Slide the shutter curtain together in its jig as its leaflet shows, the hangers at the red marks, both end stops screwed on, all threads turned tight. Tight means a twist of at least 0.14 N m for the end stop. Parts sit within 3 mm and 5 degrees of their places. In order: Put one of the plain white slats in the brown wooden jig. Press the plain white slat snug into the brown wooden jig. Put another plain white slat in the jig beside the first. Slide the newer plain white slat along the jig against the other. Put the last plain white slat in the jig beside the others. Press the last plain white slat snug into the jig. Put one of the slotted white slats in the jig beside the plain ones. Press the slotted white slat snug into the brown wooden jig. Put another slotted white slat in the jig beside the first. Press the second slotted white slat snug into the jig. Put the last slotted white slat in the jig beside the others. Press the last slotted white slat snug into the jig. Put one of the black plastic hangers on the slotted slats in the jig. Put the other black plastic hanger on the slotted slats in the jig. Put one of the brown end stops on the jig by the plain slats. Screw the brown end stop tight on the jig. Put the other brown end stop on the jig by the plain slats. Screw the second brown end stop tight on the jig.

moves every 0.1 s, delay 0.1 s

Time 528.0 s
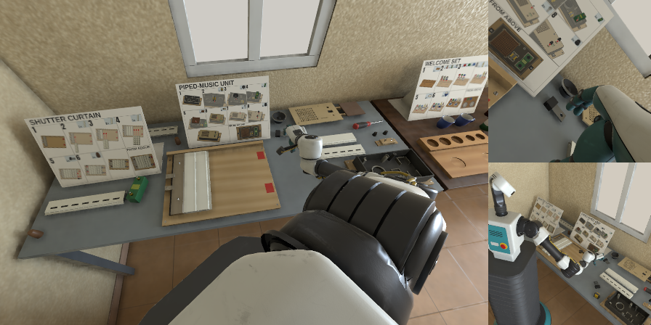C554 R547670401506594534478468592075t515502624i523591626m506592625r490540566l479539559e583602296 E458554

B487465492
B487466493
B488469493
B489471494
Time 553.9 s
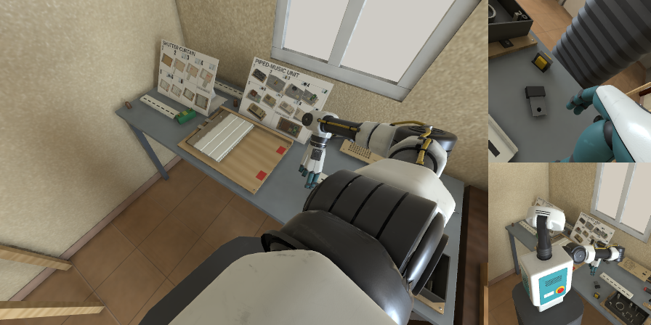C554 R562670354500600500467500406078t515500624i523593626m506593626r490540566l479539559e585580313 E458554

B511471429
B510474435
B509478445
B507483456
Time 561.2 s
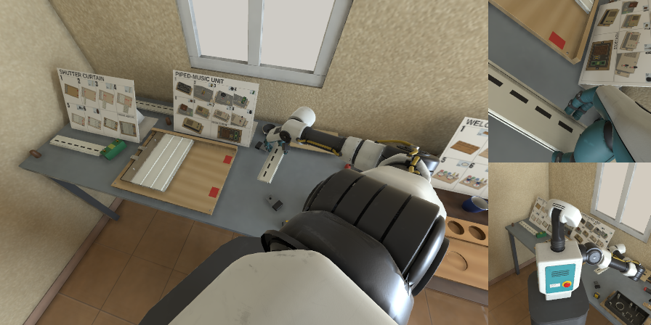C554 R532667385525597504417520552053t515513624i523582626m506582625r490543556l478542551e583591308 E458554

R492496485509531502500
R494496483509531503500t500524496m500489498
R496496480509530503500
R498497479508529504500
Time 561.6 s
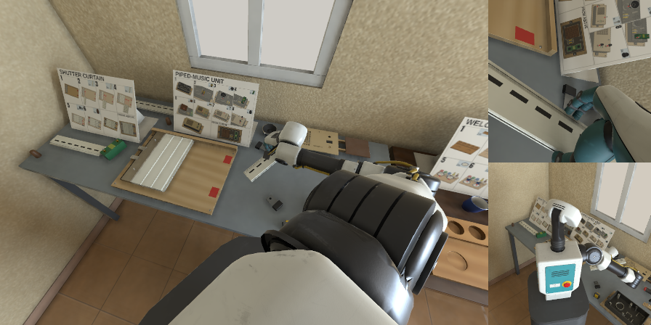C554 R528666379524597505447509584053t514513624i523582626m506582625r490543556l478542551e583599298 E458554

R499497479507526504500
R500497481506522504500
R501497485505517503500
R501497486504515503500
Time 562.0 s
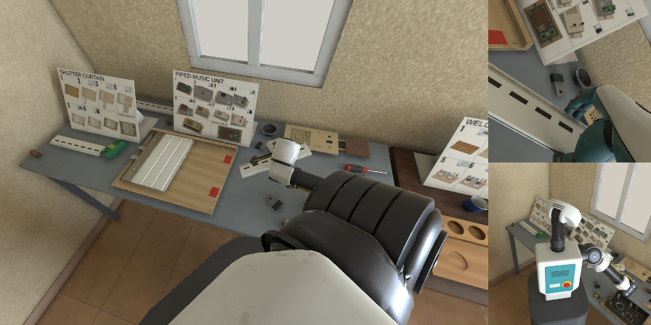C554 R528665371520598507481497598053t513514624i523581626m506582625r490543556l478542551e580609287 E458554

R503497481505518504500
R505496472506524507500t503523496
R509495466507528509500
R510494465506528510500
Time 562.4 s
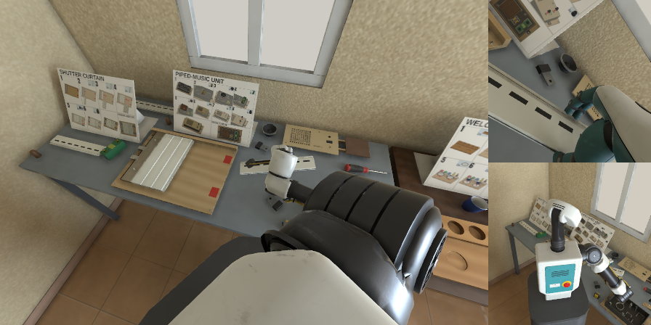C554 R530664363515598509509489599053t513513624i523581626m506582625r490543556l478542551e578613277 E458554

R509496471505522508500
R506497479503516506500
R502498489501509503500
hold
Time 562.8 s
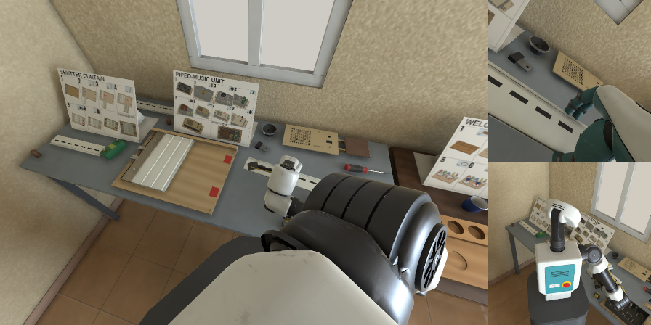C554 R533663351507599514541485590053t514513624i523581626m506582625r490543556l478542551e578615267 E458554

hold
hold
hold
hold
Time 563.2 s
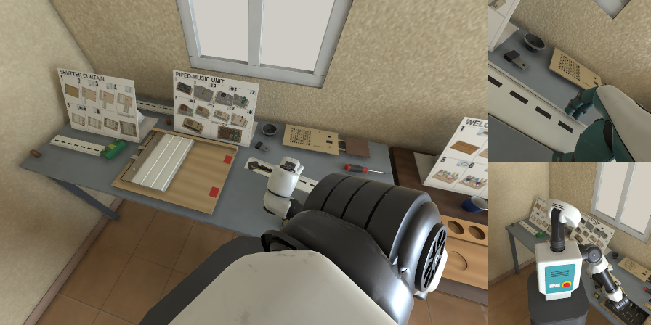C554 R534662350506599513544485588053t514513624i523581626m506582625r490543556l478542551e577615265 E458554

hold
R498499500
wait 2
R498499500
hold
B501501499
B503504498
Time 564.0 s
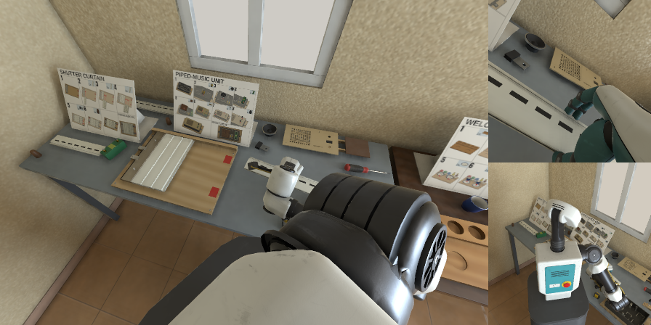C554 R533663350506599513544485589053t514513624i523581626m506582625r490543556l478542551e577616265 E458554

B506510496
B509515494
B513521492
B516526490
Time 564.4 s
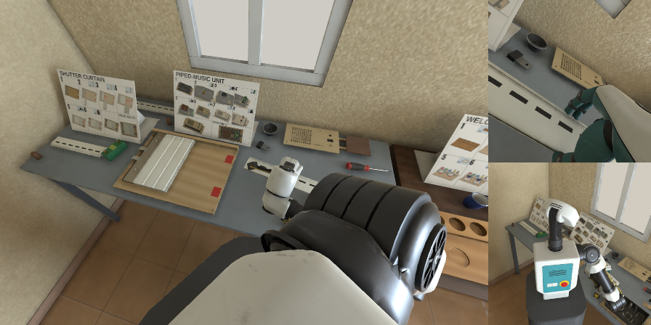C554 R532663350506599513544485589053t514513624i523581626m506582625r490543556l478542551e576616265 E458554

B519531487
B522535485
B525538484
B528543482
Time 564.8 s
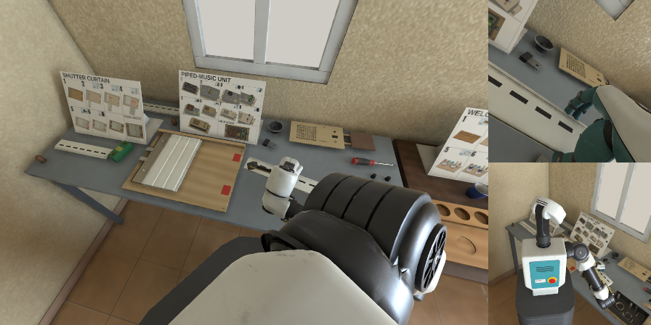C554 R533663350506599513544485589053t514513624i523581626m506582625r490543556l478542551e576616265 E458554

Rt503524496 B530547480
B532551479
B535554478
B537557476
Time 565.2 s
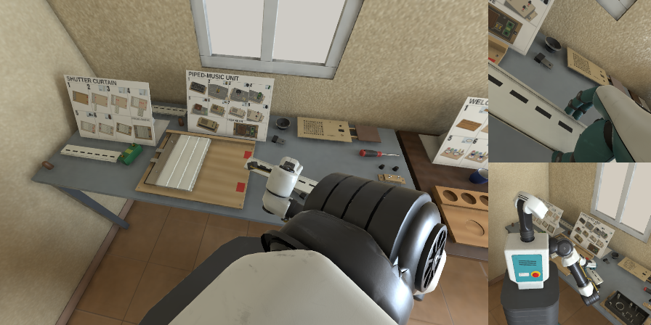C554 R533663350506599513544485589053t515513624i523582626m506582625r490543556l478542551e579616266 E458554

B538559475
B539561474
B541562474
B542564474
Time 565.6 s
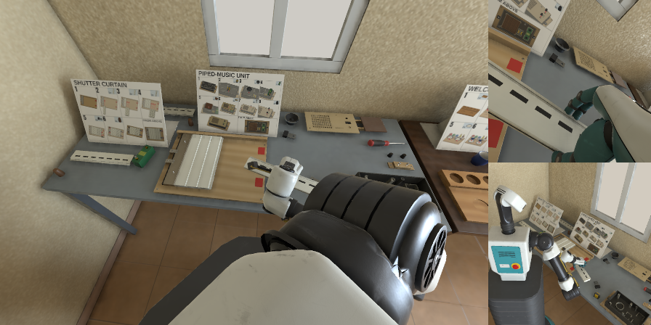C554 R533663350506599513544485589053t515513624i523582626m506582625r490543556l478542551e580616267 E458554

B542564474
B542566472
B541564473
B542564473
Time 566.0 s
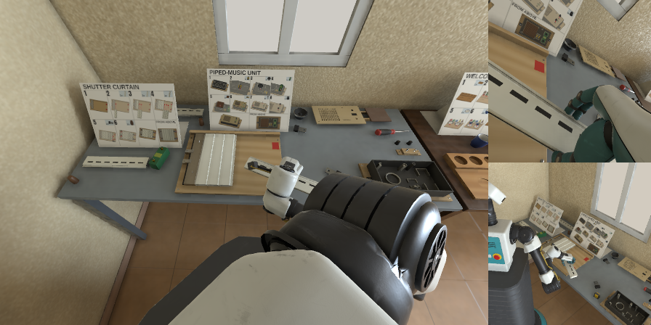C554 R533663350506599513544485589053t515513624i523582626m506582625r490543556l478542551e580616267 E458554

B541562474
B540562474
B539561475
B537558476
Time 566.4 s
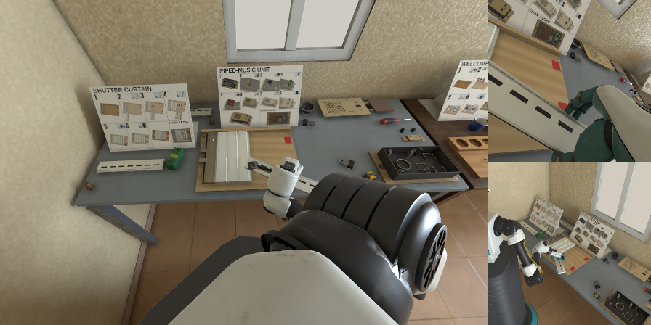C554 R533663350506599513544485589053t515513624i523582626m506582625r490543556l478542551e577616266 E458554

B536555477
B534552478
B532549479
B529546481
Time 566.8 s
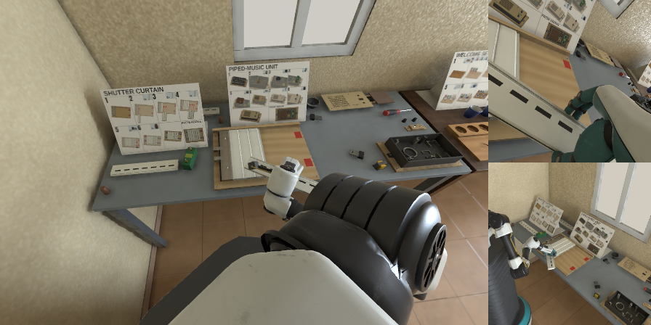C554 R534663351506599513544485589053t515513624i523582626m506582625r490543556l478542551e580616267 E458554

B526541483
B524537485
B521533486
B518528488
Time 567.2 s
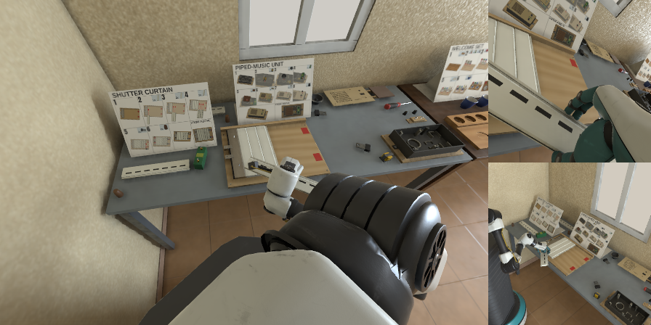C554 R534663351507599513544485589053t515513624i523582626m506582625r490543556l478542551e580616267 E458554

B514523490
B511518493
B508513495
B505508497
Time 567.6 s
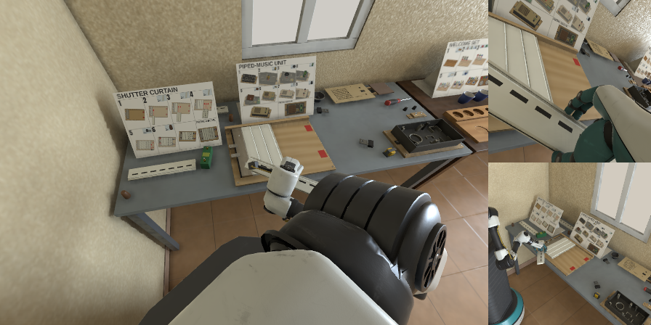C554 R534663351507599513544485589053t515513624i523582626m506582625r490543556l478542551e579616266 E458554

Rt501524496
hold
hold
hold
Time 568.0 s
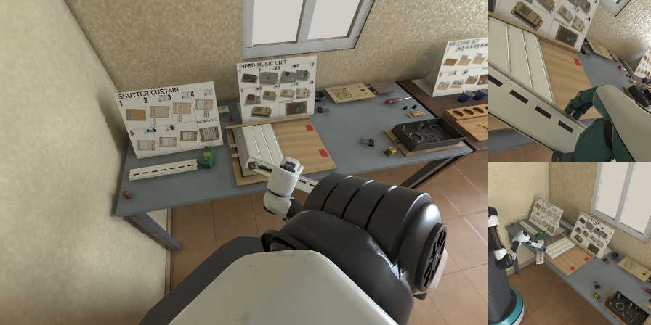C554 R534663350506599513544485589053t515513624i523582626m506582626r490543556l478542551e577616266 E458554

hold
hold
hold
hold
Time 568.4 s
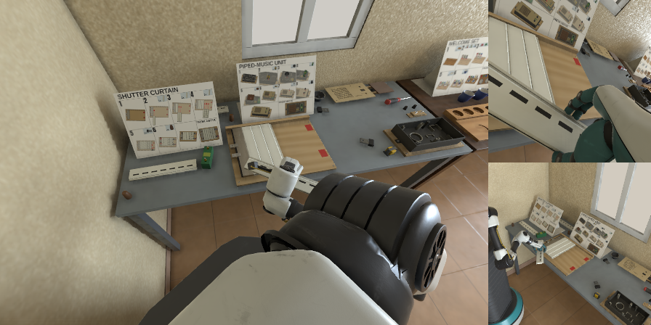C554 R533663350506599513544485589053t515513624i523582626m506582626r490543556l478542551e577616265 E458554

hold
R504500501500505501500
R508502501499510502500
R510503501499512502500
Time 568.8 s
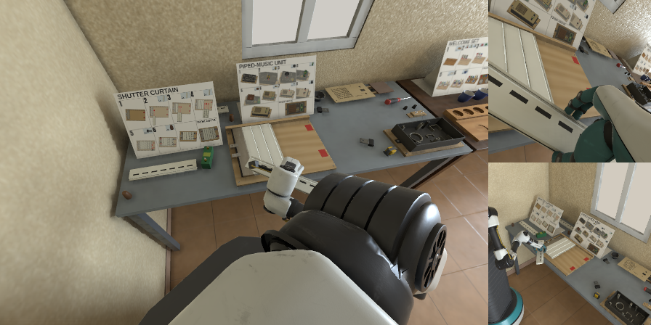C554 R535663350506599513548486586053t515513624i523582626m506582626r490543556l478542551e577616266 E458554

R510503502499512501500
R511503502499512501500
R511503502499513501500
R510503501499512501500
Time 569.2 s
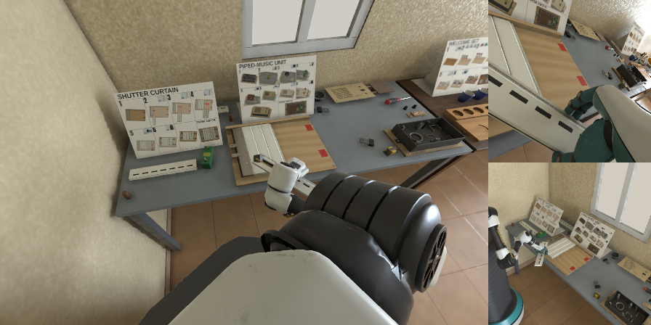C554 R540665351506599510565489576053t515513624i523582626m506582626r490543556l478542551e578614270 E458554

R508503501500510501500
R508503501500510501500
R509504501499510501500
R510504501499511501500
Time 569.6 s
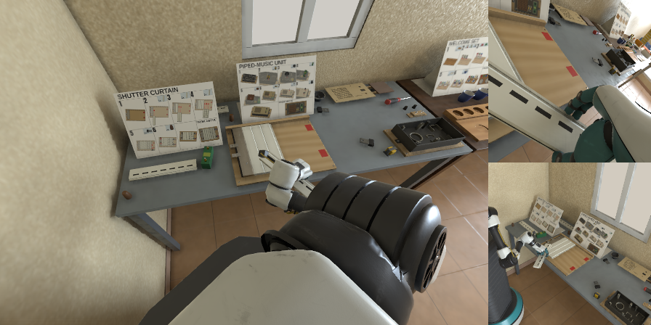C554 R544667351505599509574490566053t515513624i523582626m506582626r490543556l478542551e578614272 E458554

R511505502499512501500
R510505502499512501500
R509504501499511501500
R508503501499510501500
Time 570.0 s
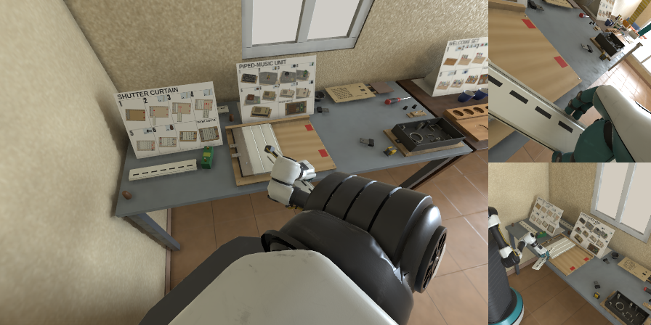C554 R548670352504600507584493554053t515513624i523582626m506582626r490543556l478542551e579613275 E458554

R508504501499510501500
R509505502499511501500
R511506502499512501500
R511506501499512501500
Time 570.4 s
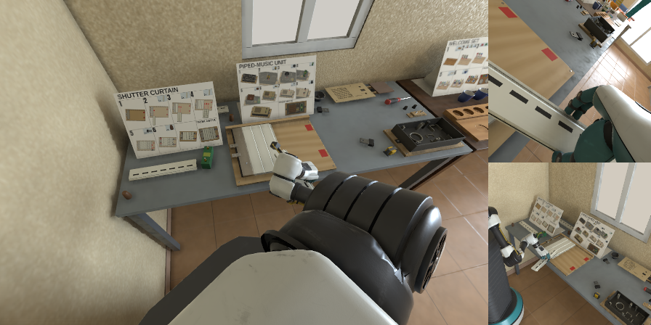C554 R553672352504600505591495540053t515513624i523582626m506582626r490543556l478542551e580612279 E458554

R511506501499512501500
R511506502499512500500
R510506502498512500500
R506503501499508500500
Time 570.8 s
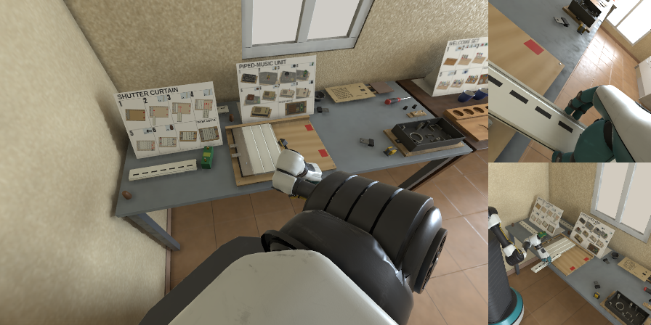C554 R558676353503600502598497522053t515513624i523582626m506582626r490543556l478542551e580610283 E458554

hold
hold
hold
R499501490
